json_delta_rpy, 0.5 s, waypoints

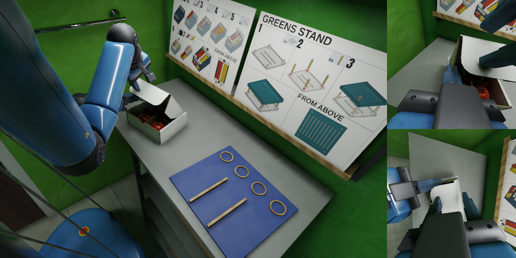R 476 76 209, 40 29 -87, 90 7 44, 52. L 465 121 123, 94 8 -33, 9 -100 1, 2. Base. Camera 75 -508 631, 57 46 -68, 68 -73 7

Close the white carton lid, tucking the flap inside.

{"right": {"position": {"x": -1.5, "y": -0.7, "z": 2.6}, "rotation": {"roll": -0.2, "pitch": -0.6, "yaw": -0.3}}, "left": {"position": {"x": 0.6, "y": 0.3, "z": -0.9}, "rotation": {"roll": -0.4, "pitch": 0.4, "yaw": 0.1}, "grip": 0.00}, "base": {"forward": 0.1, "left": 0.1, "turn_left": 0.0}}
